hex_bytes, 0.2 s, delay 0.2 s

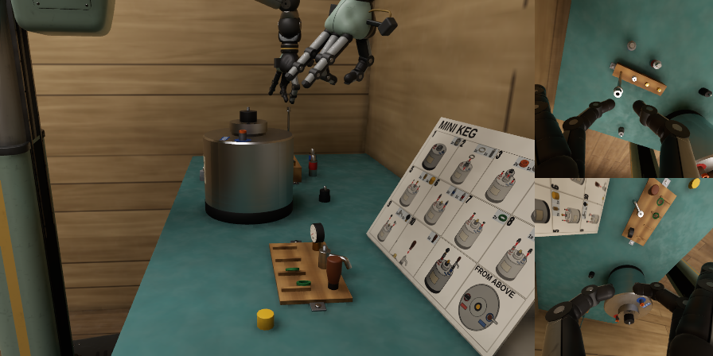R 135 47 808, -13 98 17, -81 -1 -58, 23, tips 0 -21 129, 23 102 129, 0 19 131, -23 103 129. L 74 135 1462, 0 100 1, 41 0 -91, 25, tips 0 22 145, 23 -103 129, 0 -20 146, -23 -101 130. Base. Camera 388, 0 28 96, 100 0 0

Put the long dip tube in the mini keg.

800800800800800800D1E80080080080080080080080080080080080080C7E7890800800800CBA800800800800800800800800800800800800800800800
